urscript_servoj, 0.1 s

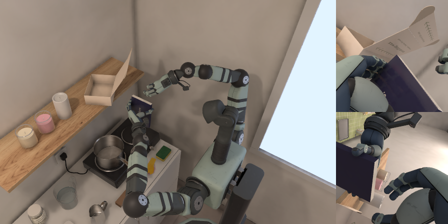R joints 166 32 67 93 33 -32 -99, 451 -25 1515, 81 10 -57, -6 99 8, 32, tips 13 17 104, 20 62 105, 5 62 105, -9 34 55. L joints 151 49 56 125 4 17 40, 464 14 1444, 12 -99 4, -99 -12 -2, 81, tips 13 17 99, 18 -96 100, 3 -95 101, -11 -96 98. Torso joints 832. Camera -160 812 2466, 36 -59 -73, -84 -55 4
servoj([2.8981, 0.5527, 1.1751, 1.6308, 0.5782, -0.5519, -1.7238]) # right
rq_move(153) # right
set_thumb([0.013, 0.017, 0.104]) # right
set_index([0.020, 0.062, 0.105]) # right
set_middle([0.005, 0.062, 0.105]) # right
set_ring([-0.009, 0.034, 0.055]) # right
servoj([2.6362, 0.8623, 0.9720, 2.1851, 0.0612, 0.3001, 0.7008]) # left
rq_move(0) # left
set_thumb([0.013, 0.017, 0.099]) # left
set_index([0.018, -0.096, 0.100]) # left
set_middle([0.003, -0.095, 0.101]) # left
set_ring([-0.011, -0.096, 0.098]) # left
set_torso([0.832])

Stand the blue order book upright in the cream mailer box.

servoj([2.7788, 0.6669, 1.2629, 1.5892, 0.6958, -0.6039, -1.7754]) # right
set_middle([0.005, 0.062, 0.106]) # right
servoj([2.6250, 0.9190, 0.9473, 2.1087, 0.0438, 0.1706, 0.6465]) # left
set_thumb([0.012, -0.010, 0.105]) # left
set_index([0.018, -0.079, 0.105]) # left
set_middle([0.004, -0.084, 0.103]) # left
set_ring([-0.011, -0.092, 0.100]) # left
